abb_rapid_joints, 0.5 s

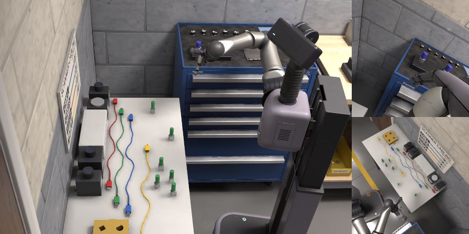R joints 160 76 40 129 72 109 -45, 403 -331 207, 36 0 -93, 0 -100 0, 81, tips 13 -11 103, 20 89 104, 5 90 105, -9 34 55. Torso joints 726. Base. Camera 343 1356 1311, 6 -76 -64, -99 -12 5
MoveAbsJ [159.8,75.6,40.1,128.7,71.8,109.0,-45.1], vmax, fine, tool0;
g_MoveTo 80.6;
Set_thumb [12.6,-10.6,103.2];
Set_index [19.9,89.0,104.3];
Set_middle [5.3,89.6,105.3];
Set_ring [-8.6,33.7,55.4];
Set_torso [725.9];
Set_base [0.0,0.0,0.0];

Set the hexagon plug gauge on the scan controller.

MoveAbsJ [160.3,76.2,40.1,129.2,71.6,109.6,-45.3], vmax, fine, tool0;
Set_thumb [12.5,-10.3,103.3];
Set_middle [4.8,89.6,105.3];
Set_ring [-8.6,33.8,55.3];
Set_base [96.8,22.2,10.1];
